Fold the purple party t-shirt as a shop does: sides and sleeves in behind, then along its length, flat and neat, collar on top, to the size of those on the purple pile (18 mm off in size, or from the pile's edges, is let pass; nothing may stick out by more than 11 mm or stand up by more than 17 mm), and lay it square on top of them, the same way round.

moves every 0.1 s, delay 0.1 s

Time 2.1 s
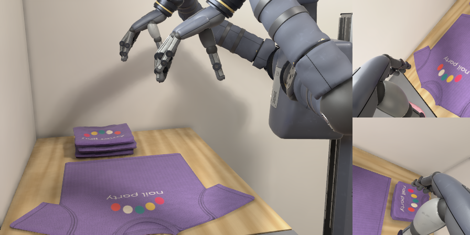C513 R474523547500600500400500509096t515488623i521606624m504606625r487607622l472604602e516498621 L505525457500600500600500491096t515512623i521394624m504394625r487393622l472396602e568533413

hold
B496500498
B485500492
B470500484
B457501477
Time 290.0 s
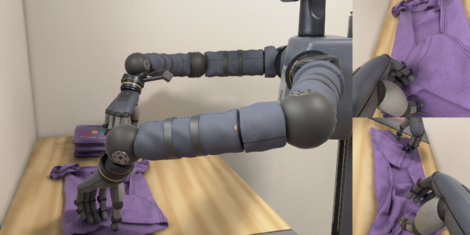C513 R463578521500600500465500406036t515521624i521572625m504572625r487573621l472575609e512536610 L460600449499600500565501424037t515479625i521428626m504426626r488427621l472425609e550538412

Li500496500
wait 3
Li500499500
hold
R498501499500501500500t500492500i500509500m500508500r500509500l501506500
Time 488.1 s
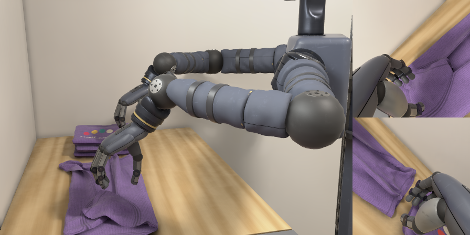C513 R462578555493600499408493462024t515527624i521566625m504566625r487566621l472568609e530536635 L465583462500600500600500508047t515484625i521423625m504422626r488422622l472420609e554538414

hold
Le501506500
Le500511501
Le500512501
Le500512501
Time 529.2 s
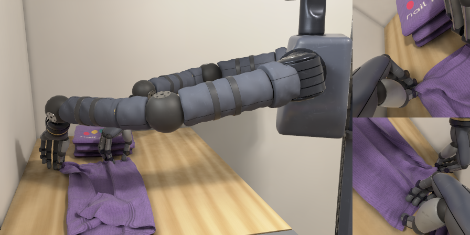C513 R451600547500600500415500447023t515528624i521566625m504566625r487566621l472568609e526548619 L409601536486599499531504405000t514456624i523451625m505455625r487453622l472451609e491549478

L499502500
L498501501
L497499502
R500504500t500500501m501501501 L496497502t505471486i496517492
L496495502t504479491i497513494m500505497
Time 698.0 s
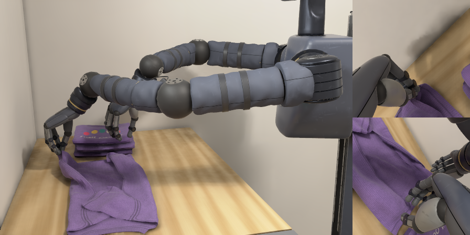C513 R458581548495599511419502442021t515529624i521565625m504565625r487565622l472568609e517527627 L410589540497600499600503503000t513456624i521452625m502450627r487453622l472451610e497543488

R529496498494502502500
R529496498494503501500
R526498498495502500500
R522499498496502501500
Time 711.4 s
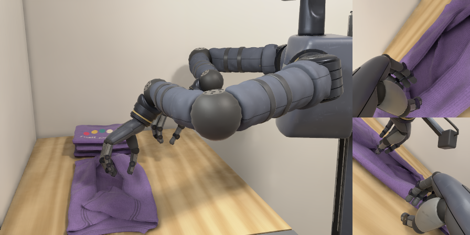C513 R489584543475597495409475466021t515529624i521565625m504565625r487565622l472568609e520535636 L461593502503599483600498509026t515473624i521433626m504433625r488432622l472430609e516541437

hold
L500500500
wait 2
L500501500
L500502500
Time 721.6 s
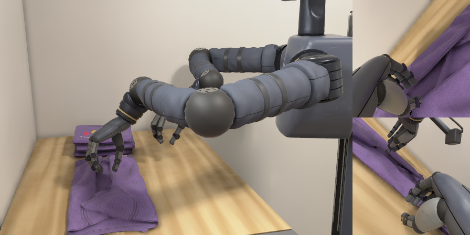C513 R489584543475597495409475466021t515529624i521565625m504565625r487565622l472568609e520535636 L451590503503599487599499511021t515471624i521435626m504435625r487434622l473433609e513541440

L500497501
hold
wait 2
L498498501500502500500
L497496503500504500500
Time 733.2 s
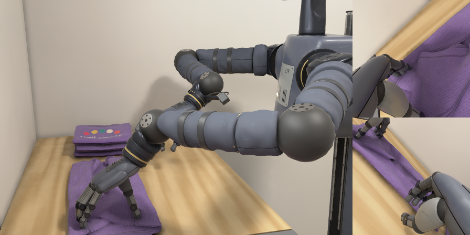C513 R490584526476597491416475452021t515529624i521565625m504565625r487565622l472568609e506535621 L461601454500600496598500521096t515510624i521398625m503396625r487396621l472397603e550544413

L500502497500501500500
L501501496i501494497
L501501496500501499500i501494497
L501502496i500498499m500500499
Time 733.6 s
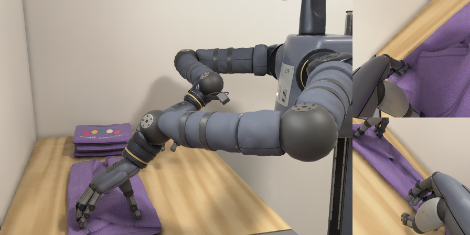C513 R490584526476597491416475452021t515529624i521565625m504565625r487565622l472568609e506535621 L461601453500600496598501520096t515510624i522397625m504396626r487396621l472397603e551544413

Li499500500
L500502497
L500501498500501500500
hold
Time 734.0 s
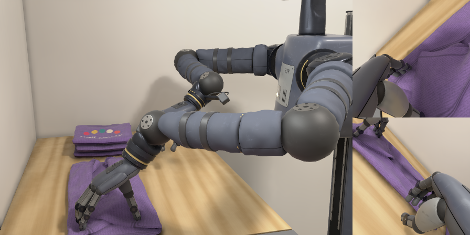C513 R490584526476597491416475452021t515529624i521565625m504565625r487565622l472568609e506535621 L461601452500600496598501519096t515510624i521397625m504396625r487396621l472397603e551543413

hold
Li500498499
hold
L500499499m500500501
L501496499501499499500
L501491499i500496499
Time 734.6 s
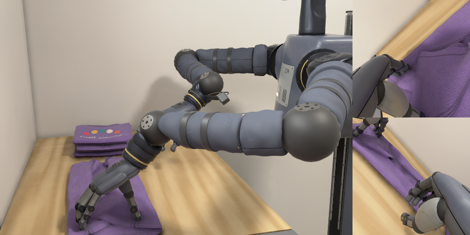C513 R490584526476597491416475452021t515529624i521565625m504565625r487565622l472568609e506535621 L461600452500600496598501518096t515510624i521399626m504396625r487396621l472397603e552543412

L500488500i500496499
L500486501i500497499
L499486501500502500500
L498486502500503501500i500501500
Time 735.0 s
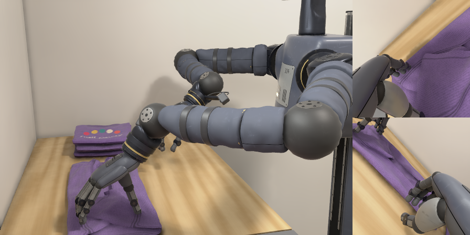C513 R490584525476597491416475452021t515529624i521565625m504565625r487565622l472568609e506535621 L461596452501600497598500519096t515510624i521396625m504396626r487396621l472397603e552542412

L497486504499504501500
L496487507499505501500
L494488509500505501500
L493489510500505501500
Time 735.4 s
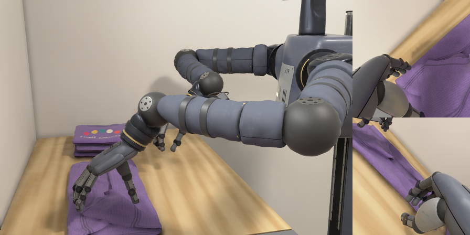C513 R490584525476597491416475452021t515529624i521565625m504565625r487565622l472568609e506535621 L460590453499600496599501513096t515510624i521397625m504396626r487396621l472397603e551541412

L492489511500504502500
L492491511500504502500
L493493510500503501500
L495495508499502500500
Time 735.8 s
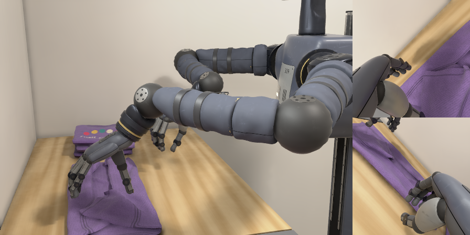C513 R490584525476597491416475452021t515529624i521565625m504565625r487565622l472568609e506535621 L457586457497600496600503508096t515510624i521397625m504396626r487396621l472397603e548540414

L496497505499502500500
hold
hold
Rt500499500i500501500r500501500l500501500 L500499501t500498500r500502500l500501500
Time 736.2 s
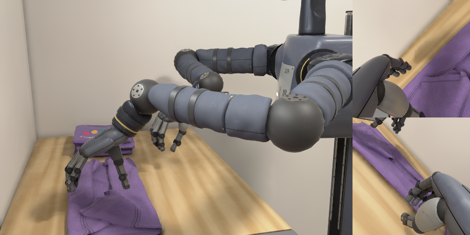C513 R490584525476597491416475452021t515529624i521565625m504565625r487565622l472568609e506535621 L455584460497600495600503504096t515510624i521397625m504396626r487396621l472397603e546540415

R499499501500499500500t500490500i500509500m500509500r500510500l500509500 L499499504500502501500t500489501i500511501m500508500r500510500l500507503
R499499502501497500500t500489500i500511500m500511500l500511500 L497497508500504501500t500487501i500514501m500511500r500513500l500507503
R498498504502495500500t500491500r500509500 L494496512500507501500t500488500i500512500m500511499r500513500l500505503
R497498504502493501500 L491494516500509501500t500490500i500510500m500511500r500513500l501510503
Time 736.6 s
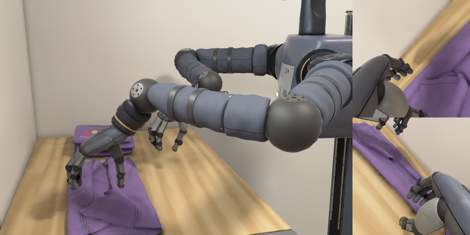C513 R490584526477597491417475449040t515520625i521574625m504574625r487574622l472577609e506534622 L454583462496600496600504500076t515498625i521409626m504405626r487408621l472404606e545540415

R495498505503492501500 L490493520500512501500t500489500i500511500m500512500r500513500l501513503
R494499507503491501500 L489493523500513502500t500489500i500511500m500512500r500505500
R493498507503491500500 L488494525499514502500t500498500i500501500m500501500r500502500l500505500
R492498507503491500500 L488495525499514502500t501488498i500506499m500503499r500503500l500505500e486496510
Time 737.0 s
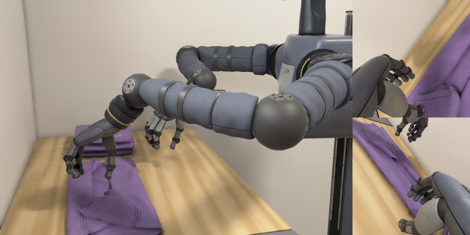C513 R488583528476597492425477439044t515517625i521576625m504576625r487577622l472579609e508532627 L449581471493600496598506482049t515485625i521422626m504420625r487420621l473417609e541540418

R492499507503491501500 L489495526500514502500t500498500i500502500m500504500e487498510
R492499507503491501500 L489496525500514502500t500499500e487500511
R491499508503491501500 L489498525500514502500t500495500i500504500m500501500
R491500508503490500500 L488499526499514502500t500501500i501500500m500501500
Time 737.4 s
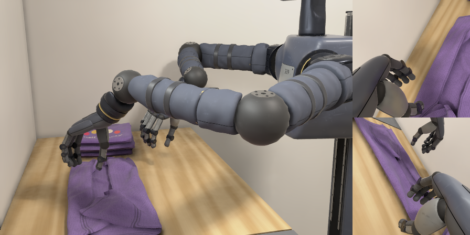C513 R484582531476597494434479428044t515517625i521576625m504576625r487577622l472579609e510529632 L444579482489599497592509461043t515482624i521424626m504423625r487423621l473421609e534540423

R490501508504490500500 L488500527499513502500i500499500
R489500508503489500500 L488500527498513502500
R488501508503488499500 L489502527498514501500
R488501509503488499500 L489502527498514501500
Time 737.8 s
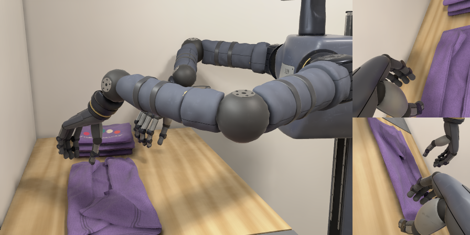C513 R480583535477597495446483417044t515517625i521576625m504576625r487577622l472579609e512526636 L438579494487599497582510443043t515482624i521424626m504423625r487423621l473421609e527541430

R487501509503489500500e504487504 L489502528498514502500
R486501509502489500500e503487501 L489502528497513502500
R486502509502488499500e502490500 L489503528497513502500
R485502509503488500500 L489503528498514502500
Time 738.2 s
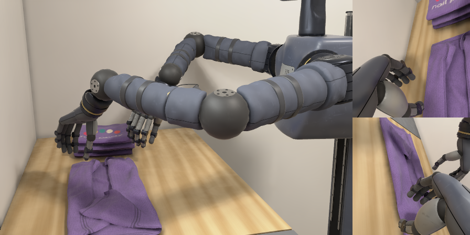C513 R474584539479598495462487409044t515517625i521576625m504576625r487577622l472579609e514521638 L433580506484599496568508427044t515482624i521424626m504423625r487423621l473421609e520542440

R485503509503488500500 L490504529498513502500
R486503509502488500500 L491505529497512501500
R486504509501487499500 L491507529496511501500
R486505509501487499500 L492508530496510501500e488498531
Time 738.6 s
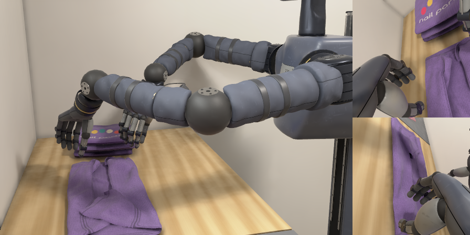C513 R467585542480598495478491403044t515517625i521576625m504576625r487577622l472579609e514521638 L428582518482598496553506415044t515482624i521424626m504423625r487423621l473421609e513543452

R486507509501487499500 L492510530496509501500
R486508509501486500500 L493510529496508501500
R487508507500487500500 L494510526496508501500
R490507506500490500500 L495509521497507501500
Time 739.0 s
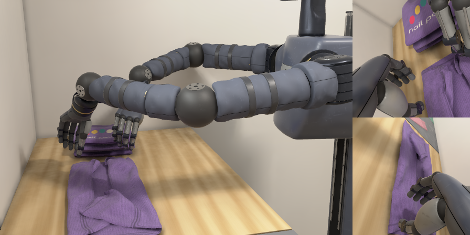C513 R461588546483598492498492400044t515517625i521576625m504576625r487577622l472579609e513530638 L425587531480598492541501409044t515482624i521424626m504423625r487423621l473421609e508543466

R493505505501493500500 L497507516498505501500
R495503503501495500500 L498505510498503501500
L499502505
hold
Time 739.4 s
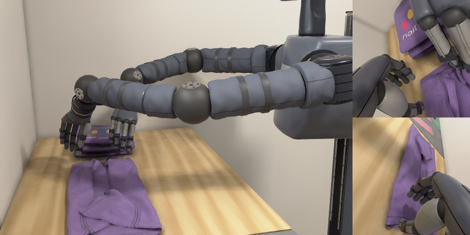C513 R458590548484598491508492401044t515517625i521576625m504576625r487577622l472579609e512535636 L423589537478597490535498406044t515482624i521424626m504423625r487423621l473421609e507543476

hold
L501500499
hold
hold
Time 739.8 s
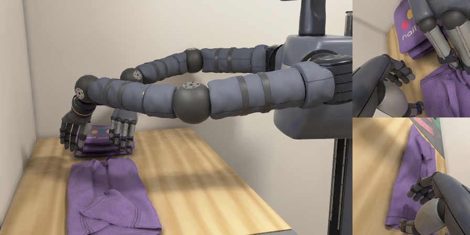C513 R458590548484598491508492401044t515517625i521576625m504576625r487577622l472579609e512535635 L423589537478597490535498406044t515482624i521424626m504423625r487423621l473421609e507543476

R499501501 L500501502
R498502501500499499500 L500502503500501500500
R497504501 L501504504500501499500
R497505501500498499500 L501506505499501499500
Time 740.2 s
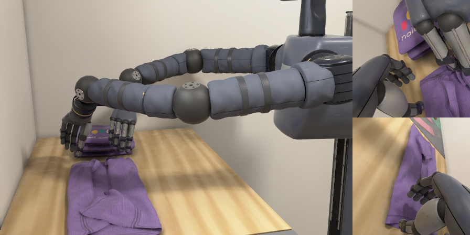C513 R458590548485598491508492401044t515517625i521576625m504576625r487577622l472579609e512535635 L423590538478597490534498406044t515482624i521424626m504423625r487423621l473421609e507544477

R496506502 L501507506499501499500
R496507502500498500500 L501508506499502498500
R497508501500497500500 L501509505499502498500
R498509501499498499500e498504496 L501509504
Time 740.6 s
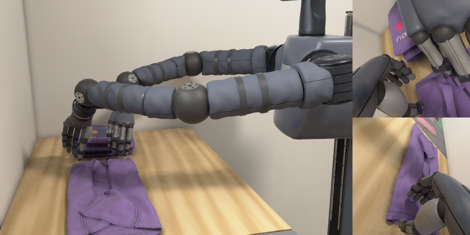C513 R456593549485598491511492401044t515517625i521576625m504576625r487577622l472579609e511538634 L424593540480597489532496405044t515482624i521424626m504423625r487423621l473421609e506544481

R498509501499499499500 L501509502500501499500
R499509501500499499500 L500509501500501498500
R500509500500498499500 L500508501
R499508500499499499500 L500508500500501499500
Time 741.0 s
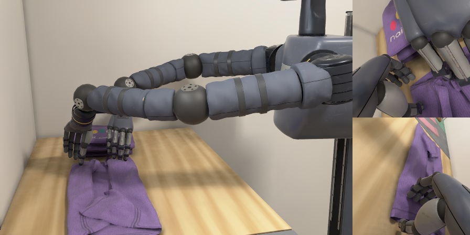C513 R455597549487599490514491401044t515517625i521576625m504576625r487577622l472579609e511540632 L424597541482598490530495405044t515482624i521424626m504423625r487423621l473421609e507546485

R500506500 L500506500
R500503500 L501504500
hold
R500501500
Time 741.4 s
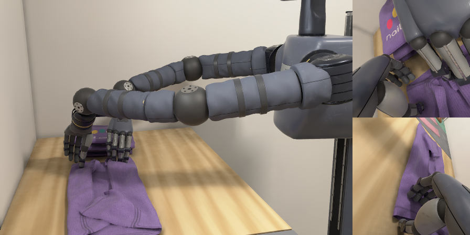C513 R455599549488599489514490401044t515517625i521576625m504576625r487577622l472579609e510542632 L424600541483598490529495405044t515483624i521424626m504423625r487423621l473421609e507547486

Rm499500501
hold
Lt499500500
hold
Lt500499500
hold
R500501500
R500502500m501500500 L499501500
R500503500 L499502500
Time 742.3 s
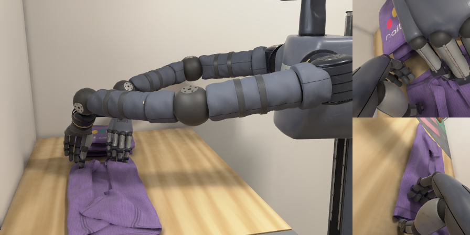C513 R455600549488599489514490401044t515517625i521576625m503576626r487577622l472579609e510542632 L424600541483598490530495405044t515483624i521424626m504423625r487423621l473421609e507547486

R500503500
R500503500 L500501500
L500502500
hold
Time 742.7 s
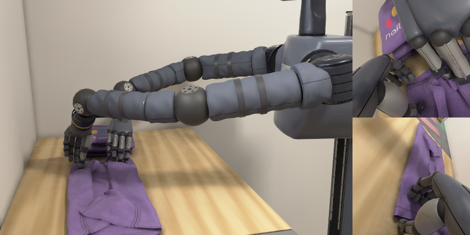C513 R455600549488599489514490401044t515517625i521576625m504576625r487577622l472579609e510542632 L424600541483598490530495405044t515483624i521424626m504423625r487423621l473421609e507547486

Rm500500499 L499502500
R500504500500499499500
L499503500
hold
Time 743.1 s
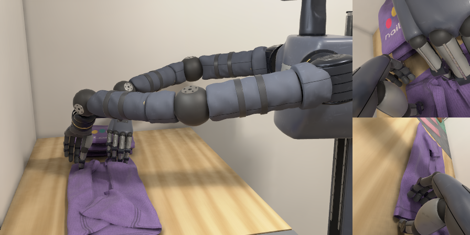C513 R455600549488599489514490402044t515517624i521576625m504576624r487577622l472579609e510542631 L424600541483598490529495405044t515483624i521424625m504423625r487423621l473421609e507547487

R499504500500500500500m500500501 Li501499500
hold
Rt500501500 Lt501500500i501498500
Rm500501501
Rt500503500i500497500m500498501r500497500l500496500 Lt501497500i500501500m500503500r500502500l500502500
R500504499499500499500t500505500i500495500m500495500r500494500l500494500 L500503499498500499500t500495500i500504500m500505500r500505500l500504500
R500504498498500499500i500495500m500495500l500494500 L500504498497500499500t500495500m500505500l500504500
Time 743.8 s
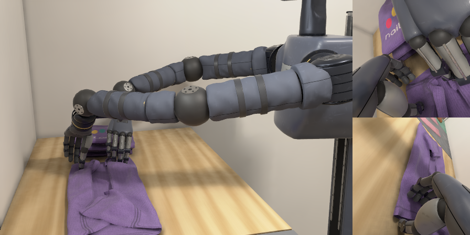C513 R455600549488599489514490401043t515517624i521575625m504576626r487576622l472578609e510542631 L424600541482598490530495405043t515482624i521425625m504424625r487423621l473421609e507547487

R500504498497500499500t500505500i500495500m500494500r500494500l500494500 L500505497497500499500t500495500i500504500m500505500r500505500l500504500
R500504498496500499500t500505500i500495500m500495500r500494500l500495500 L500505496497500499500t500495500i500505500m500505500r500504500l500504500
R500505497496499499500t501506500i500495500m500495500r500494500l500495500 L500506495496500499500t500495500m500505500r500504500l500505500
R500505497496499499500t501506500i500495500m500495500r500494500l500495500 L499506495496500499500t500495500i500505500m500505500r500504500l500505500
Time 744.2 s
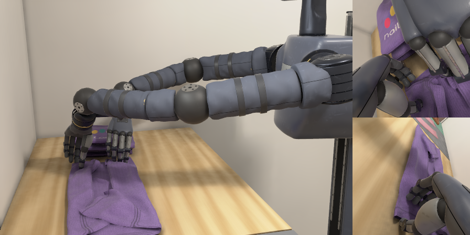C513 R455600549489598485514487402034t514520625i521569626m504569625r487568622l472569609e511544632 L424600541483598487529492405033t515477625i521426625m504431625r487430621l473427609e507547488

R500505497497500499500t501507500i500494500m500495500r500494500l500495500 L500506495496500499500t500495500i500505500m500505500r500504500l500505500
R500505497497500499500t502507500i500494500m500495500r500494500l500495500 L500506495496500498500t500495500i500505500m500505500r500504500l500505500
R500505497496500498500t502508500i500494500m500494500r500494500l501495500 L499506495495500498500t500495500i501505500m500505500r500504500l500505500
R500505497496500498500t502508500i500494500m500494500r500494500l501495500 L499506495495500499500t500495500i501506500m500505500r500504500l500505500
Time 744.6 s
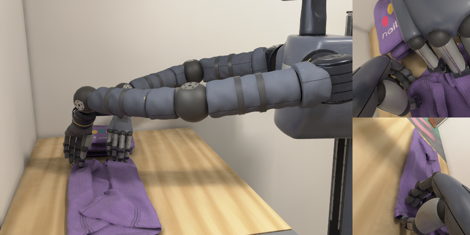C513 R456600548489598481514483403023t513525625i521562626m504563626r487561622l472563609e511546632 L425600540484597483529489405023t515471625i520429626m504437625r487435621l472433609e507546489

R500504498496500499500t501507500i500494500m500494500r500494499l500495500 L500506495495500499500t500494500m500505500r500504500l500505500
R500504497496500499500t501507500i500493500m500494500r500494499l500496500 L500505494496500499500t500494500i500506500m500505500r500504500l500505500
R500504496496500499500t501507499i500493499m500494499r500494500l500495500 L500505495496500499500t500494500i500505500m500506500r500504500l500505500
R500503497497500499500t501507500i500493499m500494500r500495500l500495500 L500505495496500499500t500494500i500505500m500506500r500505500l500506500
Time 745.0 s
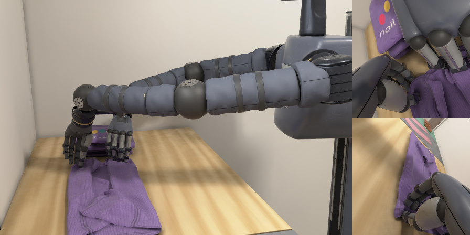C513 R456600547491597476514477404007t514533625i521555626m504555626r487553621l472557609e512548632 L425600539484596478529484406010t515465625i521435625m504444626r487440621l472440609e507544491

R500503498497500499500t501507500i500494499m500495500r500496500l500495500 L500505496496500498500t500494499i500505500m500506499r500505500l500506500
R500504498496499499500t501508500m500495500l500495500 L500505495496500498500t500492499i500505500m500506499r500505500l500506500
Rt502509498m500497499 Lt500492499i500505500m500506499r500505500l501505500
R500505498t503523492i499491496m500493496 L500504497t500497499i500506500r500505500
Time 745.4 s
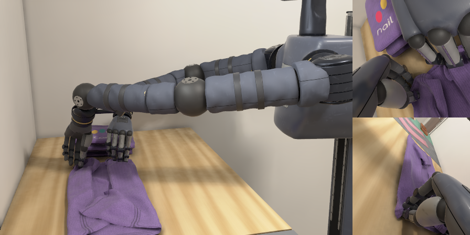C513 R456600546492595471514472405000t513535626i521548625m504550627r487548622l472550609e512550632 L425600538486596474528479406002t515462625i521441626m504448626r487446621l472448610e507543495

Rt505534485i498485493m501489494 Li500506499m500503498r500505500
Rt506538481i497483491m501489494 L499505496i500507499
Rt506537482 Li500507499
hold
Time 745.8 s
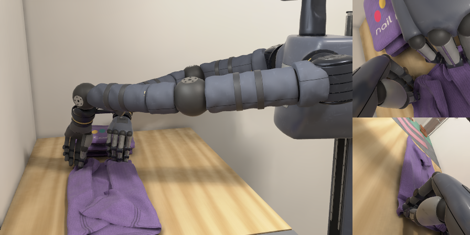C513 R456600545492595470514472405000t513539625i521547625m502549626r487547622l472549609e512551632 L425600537486595474528478407001t515463626i521446626m503449626r487452622l473451609e507543495

Lt500492498m501503499
L500504498t502479493i499510496m501506497
Lt503467486i499516493m501509495
Lt504461481i498519491m501511494
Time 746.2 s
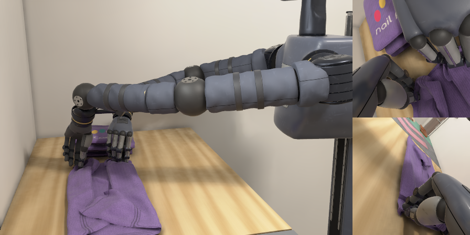C513 R456600545492595470514472405000t513541625i522547625m502549626r487547622l472549609e512551632 L425600537486595474528478407000t515464626i521448626m504450626r487453621l473451609e507543495

hold
Li493515492
Lt505466483i495517492
hold
R500501500 L500503499
R500500500 L500501499500499500500
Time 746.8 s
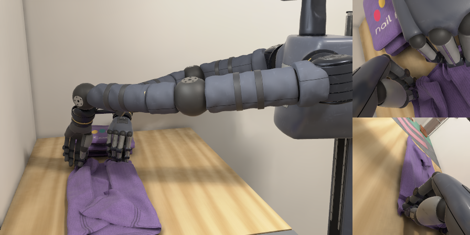C513 R456600545492595470514471405000t512541625i522547625m502549626r487547622l472549609e512551632 L425600537486595473528478407000t514459625i524449626m504449626r487453621l473451609e507543495

R499497500501501500500 L500498499
R499493501502501500500 L500494499501500500500
R500490501502500500500t505526488i498487494m503492496 L500490499502500501500t505470486i495515493m501511495
R501488501503500501500t504517493i498492496m503494497 L500487500502499501500t503478491i496511495m501508496
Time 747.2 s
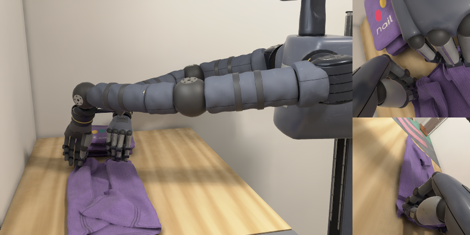C513 R456599546492596472513473405000t512542624i522547624m502549626r487547622l472549609e512549633 L425599537486595474529478407000t514459625i524449626m504449626r487453621l473451609e506543493

R501487501503501501500t504516494 L501487500502500501500t502483494i495508497m500507497
R500487501504501501500 L501487501503500501500
R500487501504500501500i500491497 L500487501503500501500
R500487500504500502500 L500487501503500501500i498510496m502508497
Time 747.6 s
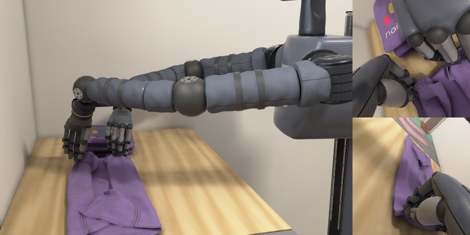C513 R456594546491597476513478403000t512542624i520548625m504551626r487547622l472549609e512545634 L425594537485596477530482406000t514459625i522448626m503449627r487453621l473451609e506542488

R500489501504500502500 L500489500503500501500
R500490501503500501500 L500490501502500501500
R500492500502500501500 L500492501501500501500
R500494500502500501500e499492499 L500495501501500501500m500508496
